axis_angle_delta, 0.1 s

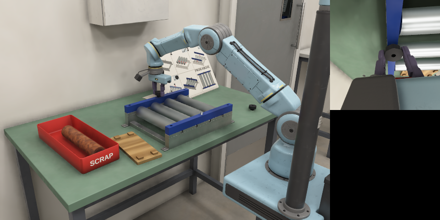R 692 98 111, 0 -1 -100, -99 -16 0, 34. Base. Camera -399 951 589, 71 -59 -38, -64 -77 -1

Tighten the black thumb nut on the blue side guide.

position: -0.1 -1.0 0.1; rotation: -0.01 -0.01 -1.00 28.0; gripper: 0.0
base: 0.0 0.0 0.0
